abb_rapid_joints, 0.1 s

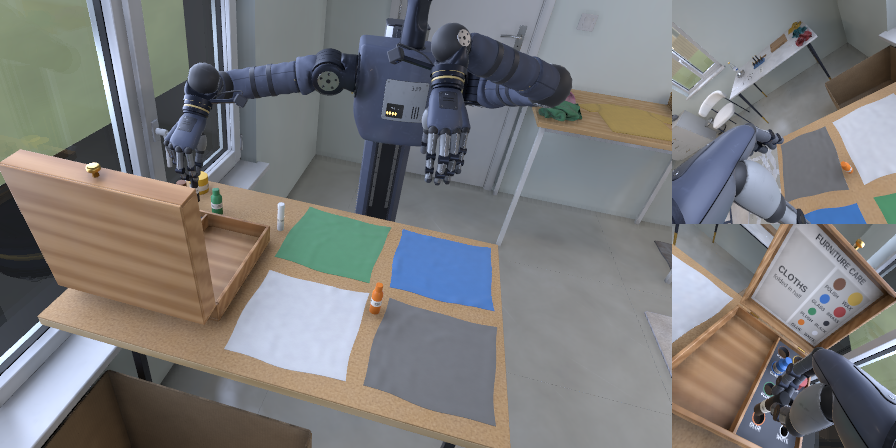R joints -11 75 32 109 66 -79 24, 461 -518 1006, 0 0 -100, 97 -24 0, 9, tips 15 33 124, 24 55 125, 6 59 125, -10 43 56, -22 42 51. L joints 110 12 -81 76 72 -91 62, 611 -8 1175, 0 0 -100, -100 0 0, 96, tips 15 12 123, 21 -106 124, 4 -106 125, -13 -107 122, -28 -104 102. Torso joints 660. Base. Camera 1401 -193 1569, -81 2 -58, -4 99 9
T_ROB_R: MoveAbsJ [-11.3,74.7,31.6,109.3,66.2,-79.4,24.0], vmax, fine, tool0;
T_ROB_R: g_MoveTo 8.6;
T_ROB_R: Set_thumb [15.1,33.2,124.0];
T_ROB_R: Set_index [24.1,54.8,125.5];
T_ROB_R: Set_middle [6.1,58.7,125.3];
T_ROB_R: Set_ring [-10.1,43.1,55.9];
T_ROB_R: Set_little [-21.9,41.6,51.0];
T_ROB_L: MoveAbsJ [109.9,11.7,-81.0,75.5,72.5,-90.8,62.3], vmax, fine, tool0;
T_ROB_L: g_MoveTo 96.0;
T_ROB_L: Set_thumb [15.0,12.0,123.1];
T_ROB_L: Set_index [21.1,-105.6,124.2];
T_ROB_L: Set_middle [4.0,-106.2,125.3];
T_ROB_L: Set_ring [-12.5,-106.9,121.5];
T_ROB_L: Set_little [-28.1,-104.4,102.2];
Set_torso [659.8];
Set_base [0.0,0.0,0.0];

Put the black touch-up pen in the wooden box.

T_ROB_R: MoveAbsJ [-11.8,79.2,29.1,102.0,67.9,-74.8,24.0], vmax, fine, tool0;
T_ROB_R: g_MoveTo 0.0;
T_ROB_R: Set_thumb [17.1,49.0,119.0];
T_ROB_R: Set_index [22.6,46.9,122.5];
T_ROB_R: Set_middle [5.8,50.5,121.9];
T_ROB_R: Set_ring [-10.2,43.0,55.2];
T_ROB_R: Set_little [-21.5,41.5,51.0];
T_ROB_L: MoveAbsJ [109.9,11.7,-81.0,75.4,72.5,-90.9,62.2], vmax, fine, tool0;
